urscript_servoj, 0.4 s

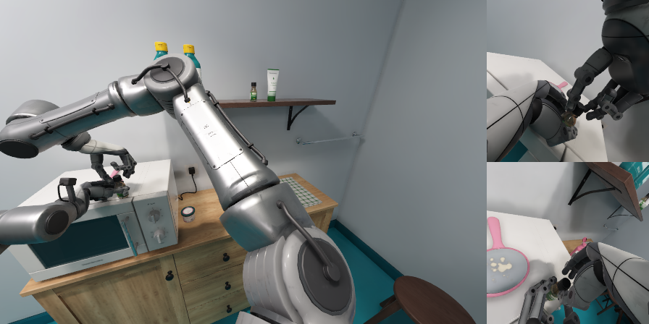R joints 123 52 -122 86 106 -98 140, 689 -347 1151, 0 0 -100, -16 -99 0, 32, tips 15 27 134, 26 74 136, 7 74 135, -11 44 71. L joints 75 4 -43 59 -125 32 -100, 690 -345 1110, -8 -94 -33, -100 9 0, 23, tips 15 -30 134, 26 -68 135, 7 -71 135, -11 -46 60. Torso joints 691. Camera 96 -85 1424, 39 -83 -41, -91 -43 0
servoj([2.1395, 0.9113, -2.1291, 1.4999, 1.8522, -1.7152, 2.4435]) # right
rq_move(177) # right
set_thumb([0.015, 0.027, 0.134]) # right
set_index([0.026, 0.074, 0.136]) # right
set_middle([0.007, 0.074, 0.135]) # right
set_ring([-0.011, 0.044, 0.071]) # right
servoj([1.3067, 0.0762, -0.7583, 1.0342, -2.1846, 0.5513, -1.7480]) # left
rq_move(199) # left
set_thumb([0.015, -0.030, 0.134]) # left
set_index([0.026, -0.068, 0.135]) # left
set_middle([0.007, -0.071, 0.135]) # left
set_ring([-0.011, -0.046, 0.060]) # left
set_torso([0.691])

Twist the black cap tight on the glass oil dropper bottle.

servoj([2.1657, 1.0076, -2.1341, 1.6482, 1.7043, -1.5935, 2.2582]) # right
rq_move(176) # right
set_thumb([0.014, 0.027, 0.134]) # right
set_ring([-0.011, 0.044, 0.072]) # right
servoj([1.3309, 0.0483, -0.7584, 0.9874, -2.1781, 0.5400, -1.7564]) # left
rq_move(235) # left
set_thumb([0.015, -0.036, 0.133]) # left
set_index([0.026, -0.066, 0.135]) # left
set_middle([0.006, -0.068, 0.134]) # left
